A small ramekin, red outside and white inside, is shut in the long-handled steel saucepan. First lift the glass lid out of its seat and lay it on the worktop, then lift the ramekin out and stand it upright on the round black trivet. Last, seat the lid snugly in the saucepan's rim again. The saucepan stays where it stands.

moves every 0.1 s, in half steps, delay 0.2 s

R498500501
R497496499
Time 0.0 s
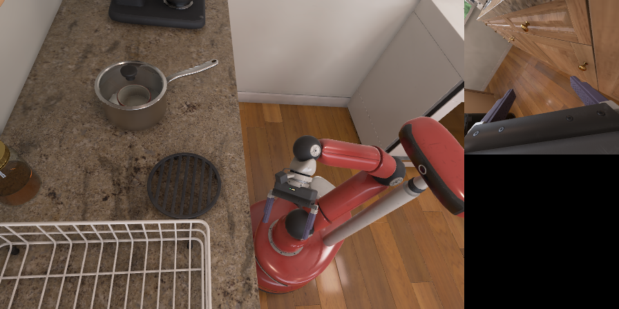C557 R559688307481557420424543549110e651683359

R497484499e500482500
R497468499e500464500
R498454501e500454500
R498446501e497454499
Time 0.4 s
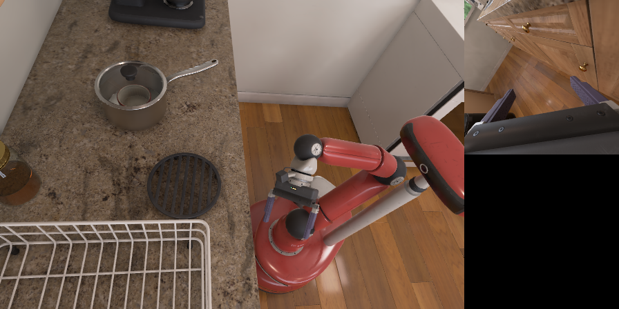C557 R559685307481557420424543549110e651682359

R496448499e497454499
R496454499e498456501
R498458501e500458500
R498460501e502460499
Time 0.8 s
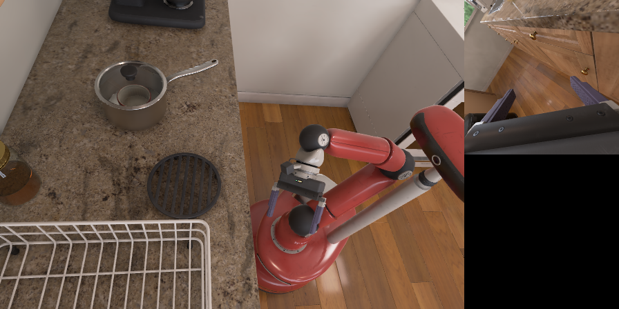C557 R559675307481557420424543549110e651672359

R497462499e500460500
R497468499e503462501
R498482501e503472503
hold
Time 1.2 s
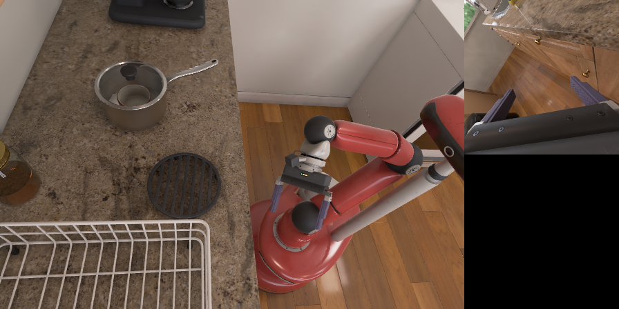C557 R559666307481557420424543549110e651663359

hold
hold
hold
R494476500500502500500
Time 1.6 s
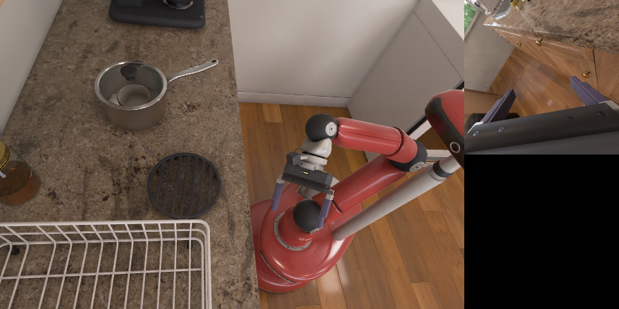C557 R559665307481557420424543549110e651660360

R488448502503506501500
R478424505503510503500
R470410510504512505500
R460404518504516507500e458474489
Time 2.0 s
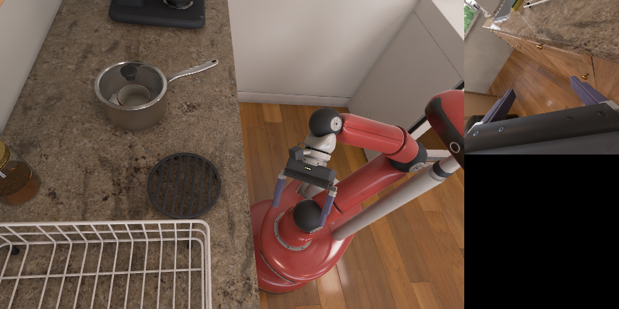C557 R557657308478558421425542551110e650659358

R449404525505520509500e452472489
R436412536505524509500e446470491
R425424546507526508500e441470486
R415438556508528510500e441472475
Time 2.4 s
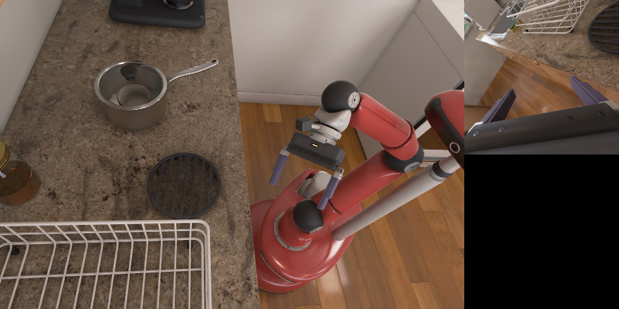C557 R549637312465559427430535562110e641653355

R409452562508530512500e444474466
R404468566508532512500
R401480571508532512500
R402490573506532513500
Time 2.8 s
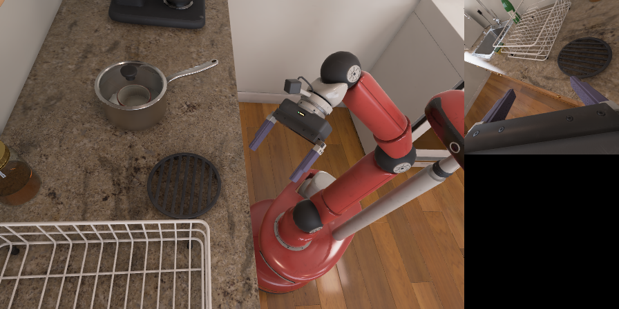C557 R531625324447560440442527577110e629647350

R403498575506530513500
R404502574508530510500
R403500575508530510500
R404500574508530512500
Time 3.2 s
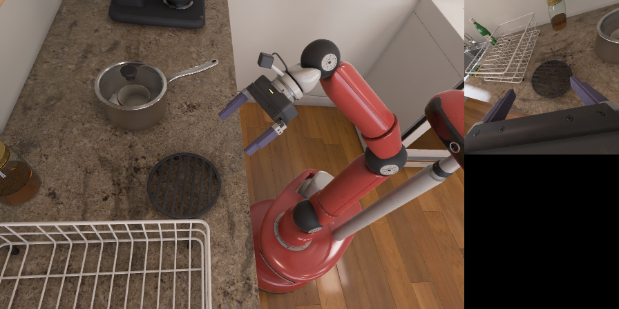C557 R511623340430557457460518590110e618643346

R407500575508532512500
R406502573508532512500
R406500573508530512500
R407500575508530512500
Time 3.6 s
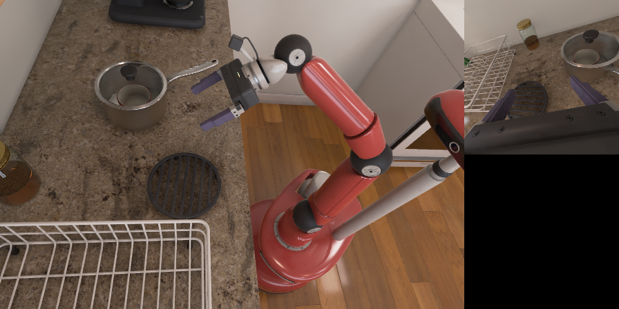C557 R491623356419554477480510597110e606641343

R410500577506530513500
R413500573506530513500
R417498568508528510500
R435498553507522508500
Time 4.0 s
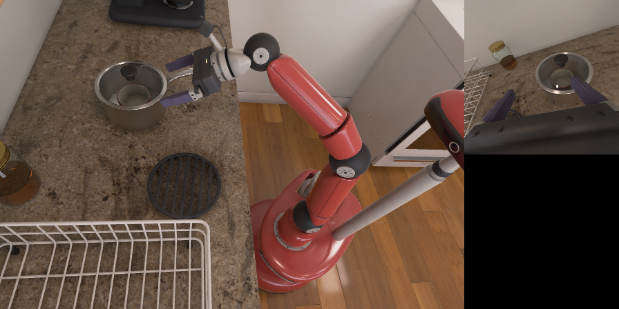C557 R471624372412547499501504600110e591642341

R454500539504516507500
R476496523502510506500
R491496509
R499498503
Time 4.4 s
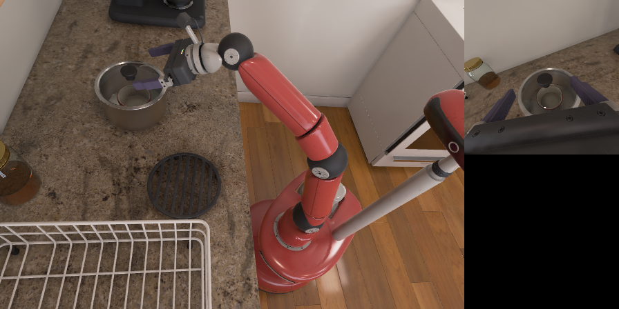C557 R458624382410543513515500599110e577644340

hold
hold
hold
hold
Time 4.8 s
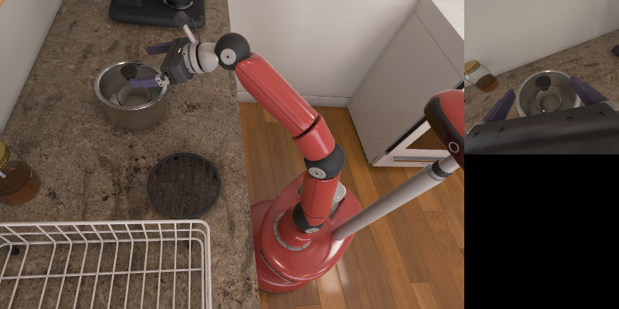C557 R457624383410542514516501599110e576644340

hold
R504496499
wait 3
R486510503499502498460
R470522504500502494460
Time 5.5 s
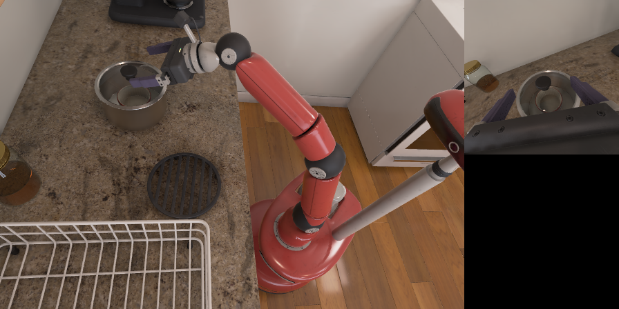C557 R457623383410542514516501599110e576644340

R458530506499500492460
R458528508498500494468
R466524507498500494500
R476516504
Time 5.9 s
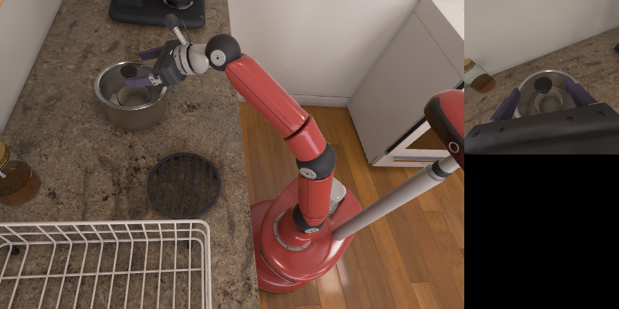C557 R452627384412545515517500599082e569646341

R490506501
R500500500500500500500
hold
R502498499
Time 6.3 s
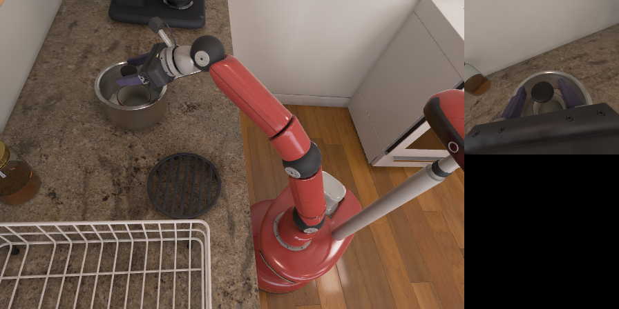C557 R446632385413548514517501599064e563649342

R502498499500500500460
R502498499500500500460
R502498499500500500460
R502498499500500500460
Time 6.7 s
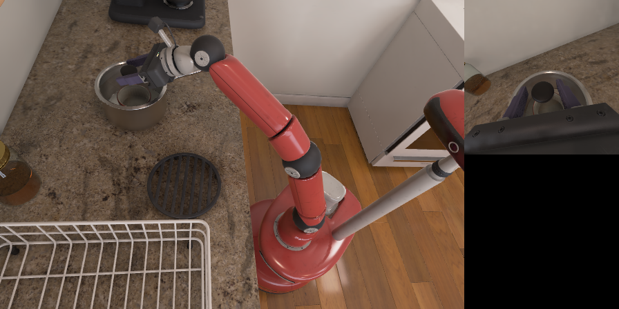C557 R446631385413548514517501599050e562649342

R501496497500500500490
R505484496500500500490
R508470491500500500490
R508456474501496502500
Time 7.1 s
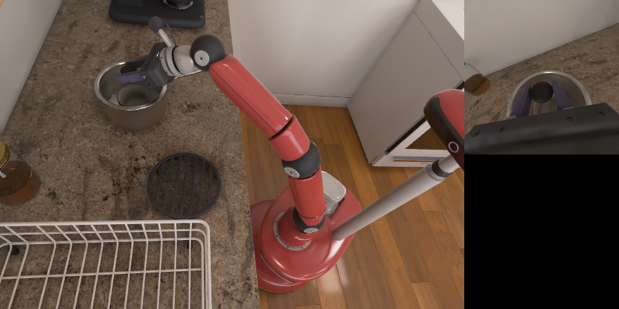C557 R446631385414548515517500599040e562649342

R504454450501490504500
R493474422501486502500
R484490400500482500500
R480496389500480500500
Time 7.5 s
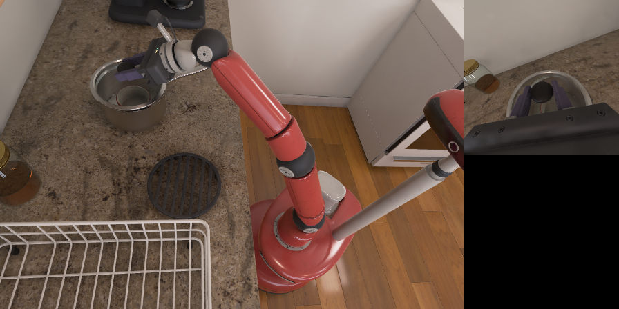C557 R446624377413548511512500599040e559651343

R480498391500480500500
R480496391498480501500
R483500392499480503500
R483518398501480502500
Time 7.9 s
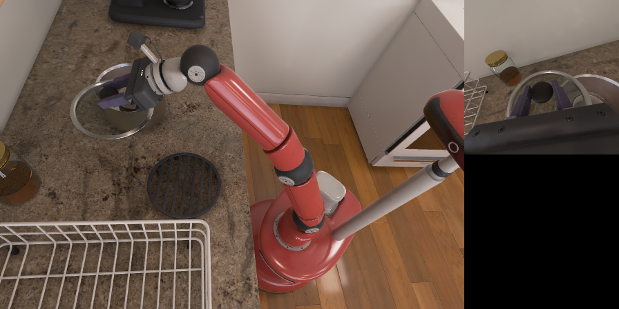C557 R441624354412548498498500600040e558651338

R487538410500482500500
R491566440500488500500
R498586469
R505588490500498500500
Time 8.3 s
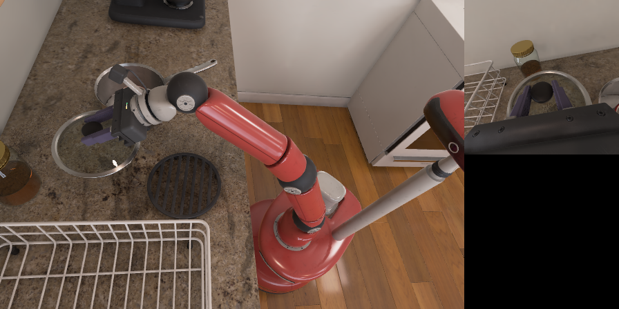C557 R437630333413548486485500599040e559651332

R506576498
R503554501
R503536501
R503522503
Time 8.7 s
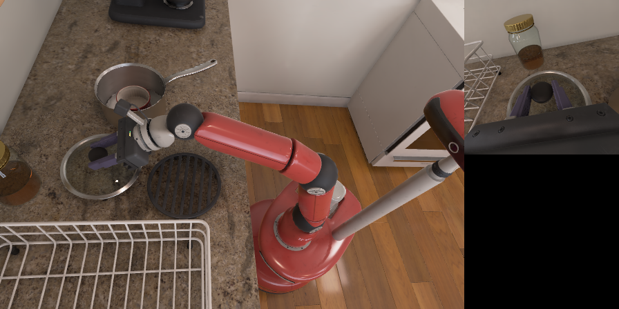C557 R437648331413548485483500599040e570646331

R504514501
hold
hold
R503498501
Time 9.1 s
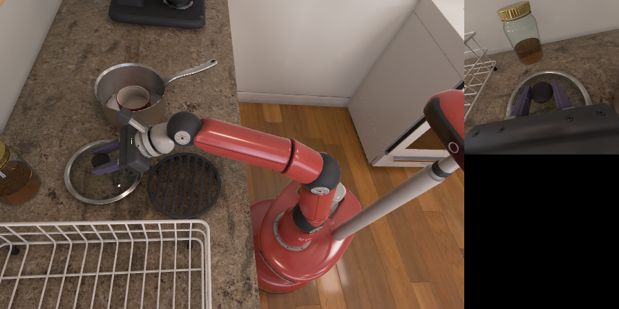C557 R437653331413548485483500599040e572646331

hold
R503500501500500500516
hold
R503498501
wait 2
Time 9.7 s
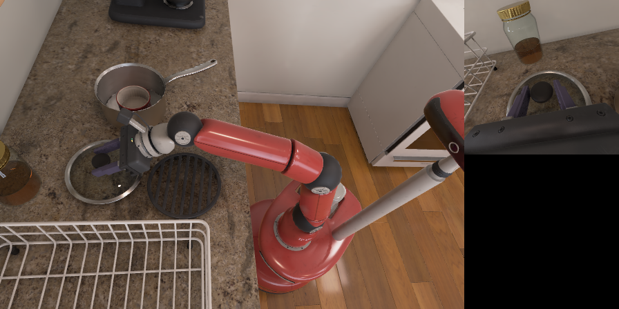C557 R437653331414548485483500599054e572646331

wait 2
R502496499
R502492499
R503478501
R503460501
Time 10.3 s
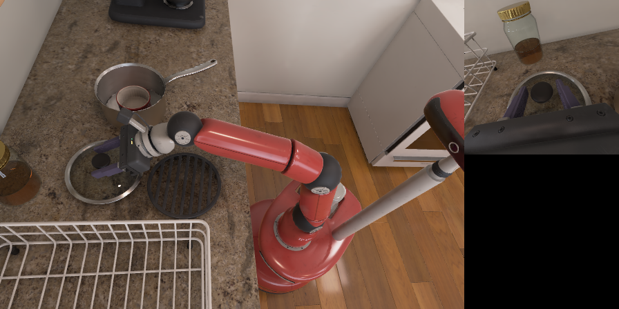C557 R437653331414548485483500599056e572646331

R503432501499502498500
R501412504
R505412515501504496500
R511420528501506496500
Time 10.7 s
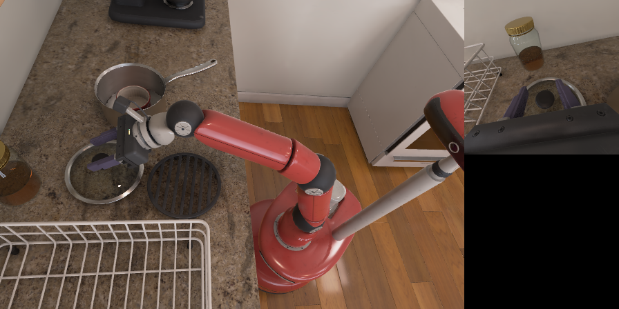C557 R437642331414549486484501599056e569647330

R518436542500510494500
R528460571501514489500
R536486596500516487500
R542508606501518485500
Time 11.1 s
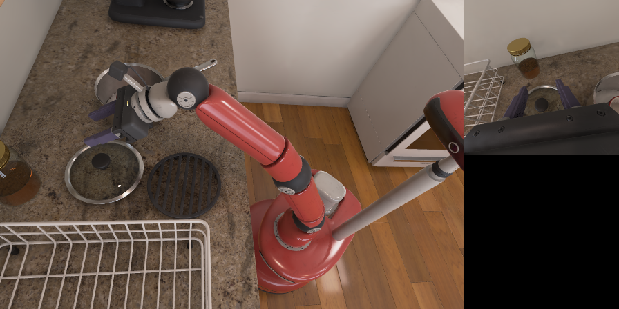C557 R439627338416553491490501599056e556652333

R543522604501518483500
R535530600501516485500
R527530592500514487500
R518524572501510491500
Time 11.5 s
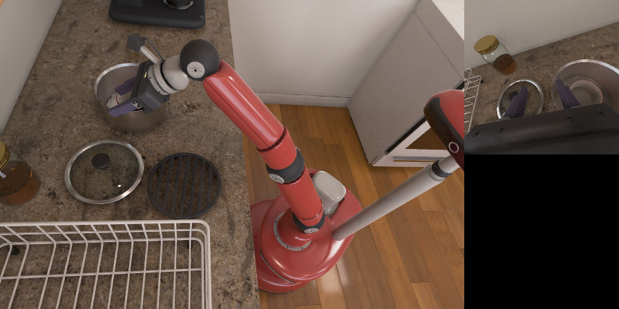C557 R447630360422563502503501600056e553654341

R508516548500506494500
R504508524
R502504512
R503500503502502499500
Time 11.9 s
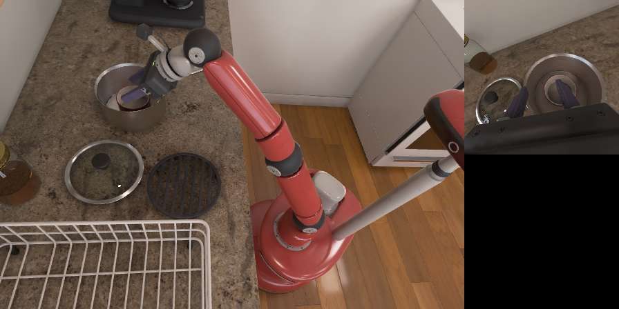C557 R450635374426567506509501600056e553654346

hold
hold
hold
R502504499499500498464
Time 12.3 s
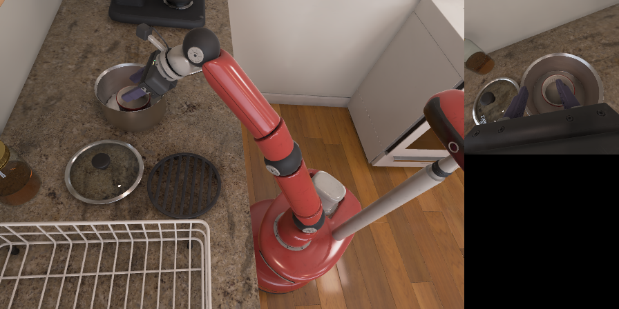C557 R450635375427568507510500599056e552655346

R501512497499500496500
R501516497498500494500
R503514497500498494500
R504514499500498494500
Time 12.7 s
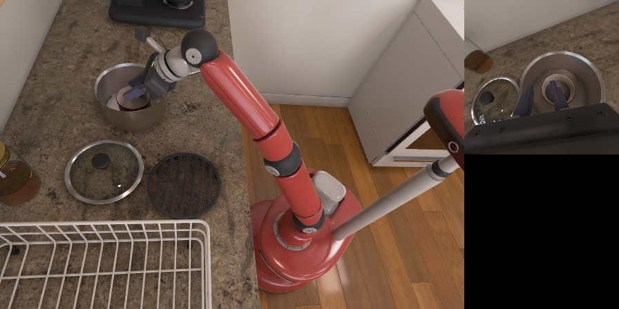C557 R450637375428569507510500599026e552655346

R503516497499500492500
R503518497499500492500
R502524499499500490500
R504530499499500490500
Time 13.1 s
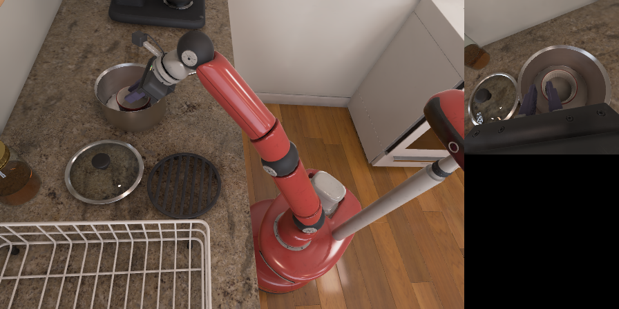C557 R450641374432573506509500600020e550656346

R502538499498500488500
R504532499499500490500
R503526501499500492500
R502516499500500494500
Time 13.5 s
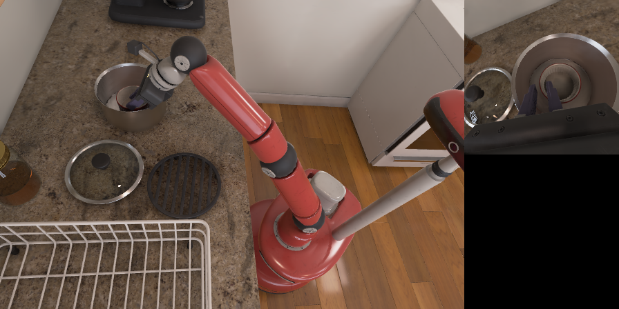C557 R450648374438578506509500600020e549656346

R502514499500500494500
hold
hold
hold
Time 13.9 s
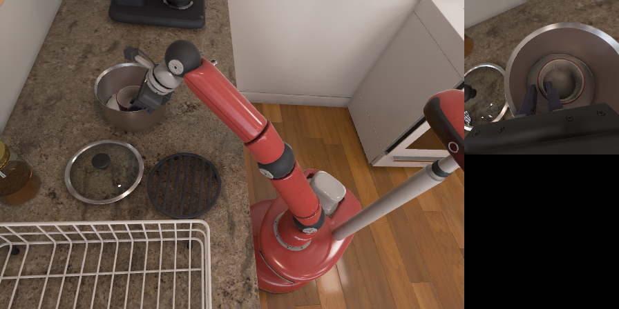C557 R449652374442581505509500600020e548657345

hold
R504498501500500500480
hold
hold
R502500499
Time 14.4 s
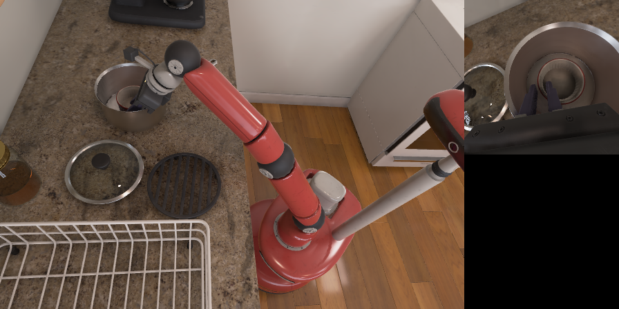C557 R450652374442581505509500600012e548657345

R502496499
R502484499500500506500
R504464499500500513500
R508438497503500520500
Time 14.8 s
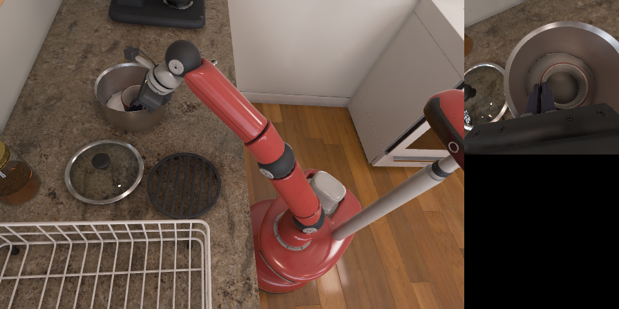C557 R450652374442581505510500600005e548657345

R508420499503500528500
R509408497504498532500
R515404489504498530500
R528418465503494522500
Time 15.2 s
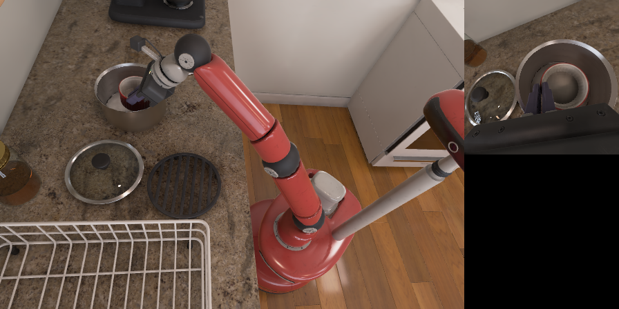C557 R450641374432573506509501600005e552655345

R545438439501490510500
R559464417502486493500
R565490409503484482500
R565506405501482478500
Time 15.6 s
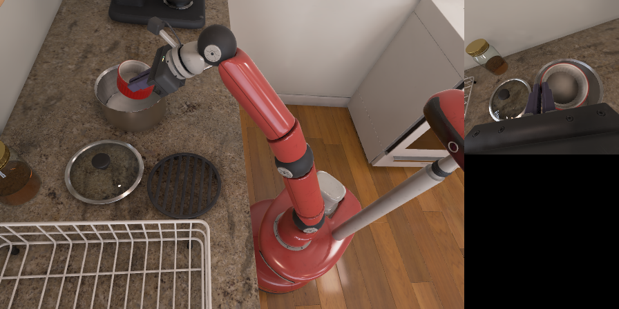C557 R456624366421561504505500600005e559650342

R571512403499482479500
R568522406500482481500
R569530410503480482500
R566542415501480485500
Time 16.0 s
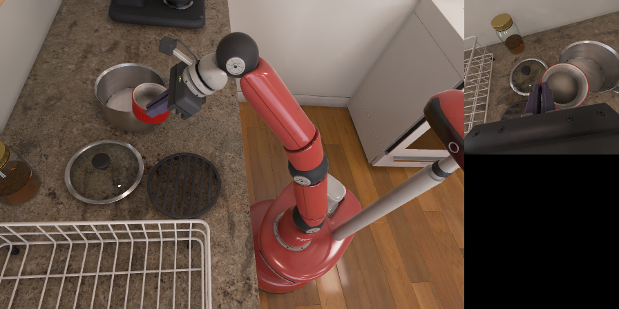C557 R469625346430572495493500600005e567647336

R564550420503480489500
R558554426501480491500
R552550434502480493500
R540540451503486495500
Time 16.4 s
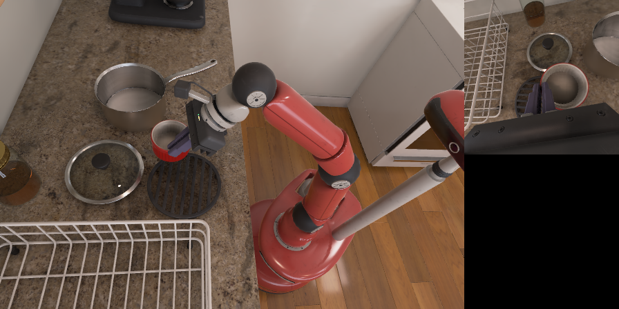C557 R483634328440579487478500598005e586642335

R529528467501490497500
R514514485
R505502496
R500498500
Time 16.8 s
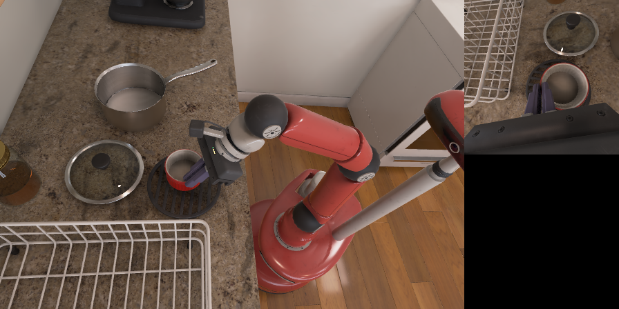C557 R491643316445581481468500595005e597641339

hold
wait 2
R499498503
R499498504
R499498504
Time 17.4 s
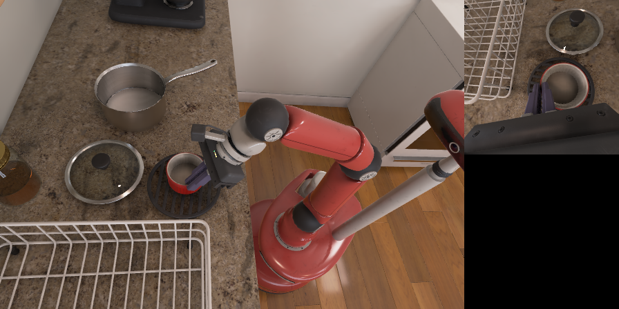C557 R492643315445581481467500594005e597641340

hold
hold
R493508504
R487518506500502500500
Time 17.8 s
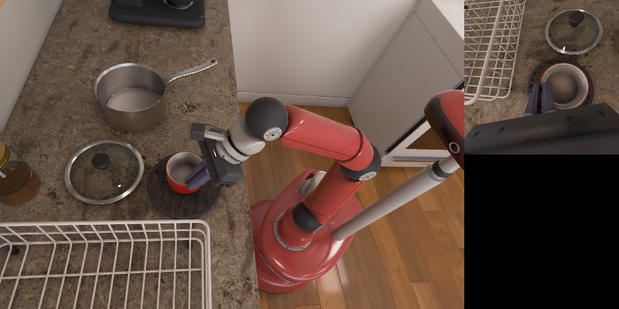C557 R492643316445581481467500594005e597641339

R489520506
R495518504
R499512504
R501510502
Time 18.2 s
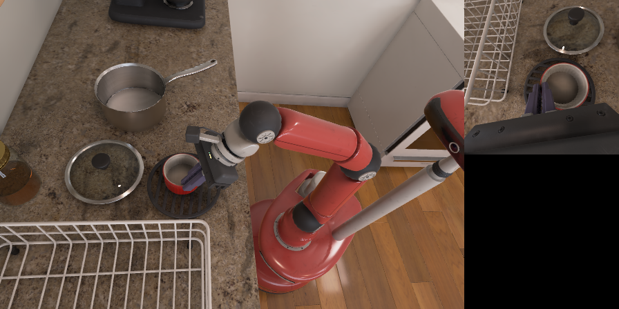C557 R490647317445581481468500595005e597641339

R501504502
hold
hold
R501498502
hold
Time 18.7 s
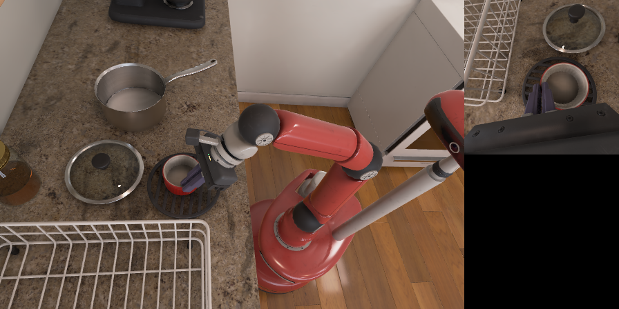C557 R489649317445581481468500595005e598641340

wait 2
R500500500500500500540
R500500500500500500540
R500502500500500500540
R501502502500500500540
R501500502500500500536
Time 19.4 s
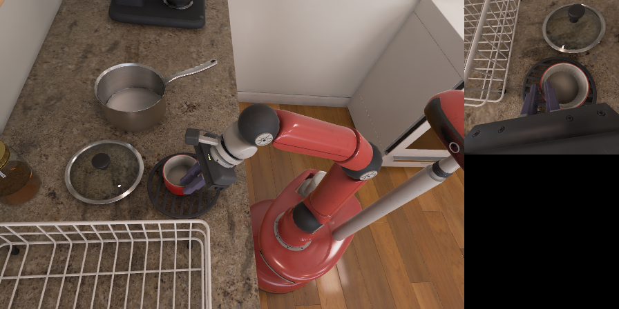C557 R489649317445581481468500595022e598641340

hold
hold
hold
hold
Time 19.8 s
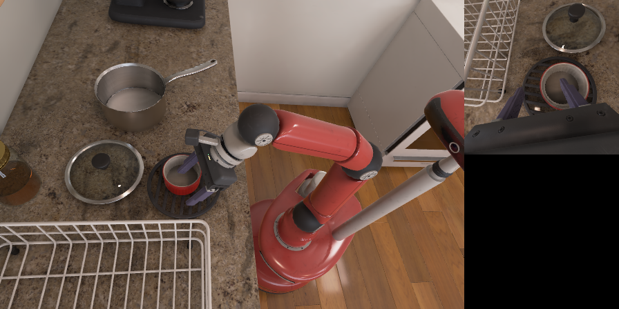C557 R489649317445581481468500595072e598641340

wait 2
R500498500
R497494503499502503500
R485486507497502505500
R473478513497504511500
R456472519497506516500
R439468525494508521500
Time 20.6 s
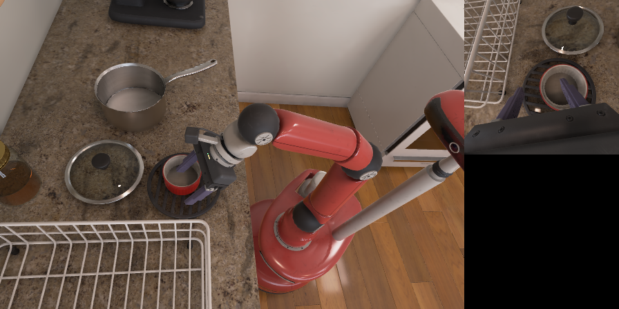C557 R488648318443580481469500595072e597641340

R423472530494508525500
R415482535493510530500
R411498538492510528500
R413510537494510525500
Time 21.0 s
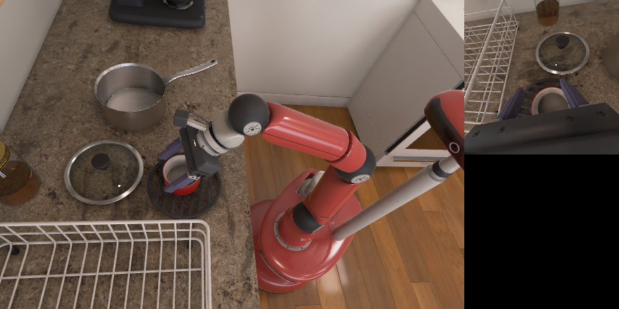C557 R476642322432571481474500596072e592641337

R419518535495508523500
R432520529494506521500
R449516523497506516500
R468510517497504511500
